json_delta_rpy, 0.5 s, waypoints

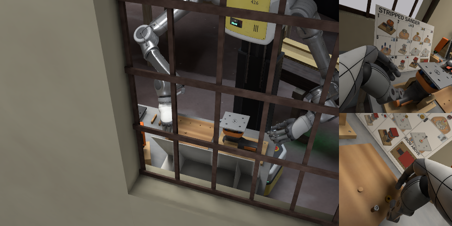R 642 -82 29, 0 0 -100, 77 64 0, 15, tips 16 28 122, 18 73 123, 7 47 80, -10 43 71. L 494 344 147, 7 -82 -57, -100 -8 0, 27, tips 15 -29 134, 24 -72 136, 6 -72 135, -11 -73 131. Base. Camera 1701 728 1358, -59 -45 -67, -58 81 -4

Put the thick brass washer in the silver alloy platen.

{"right": {"position": {"x": 0.1, "y": -1.4, "z": -27.4}, "rotation": {"roll": 0.0, "pitch": -0.2, "yaw": -0.1}, "thumb": {"thumb_x": -0.1, "thumb_y": 0.2, "thumb_z": 0.0}, "index": {"index_x": -0.2, "index_y": 0.1, "index_z": 0.3}, "middle": {"middle_x": -0.1, "middle_y": 0.3, "middle_z": -0.4}, "ring": {"ring_x": 0.0, "ring_y": -0.1, "ring_z": 0.0}}, "left": {"position": {"x": 0.1, "y": 0.2, "z": -0.1}, "thumb": {"thumb_x": 0.0, "thumb_y": -0.1, "thumb_z": -0.1}, "index": {"index_x": 0.0, "index_y": -0.5, "index_z": -0.4}, "middle": {"middle_x": 0.0, "middle_y": -0.3, "middle_z": -0.2}}}
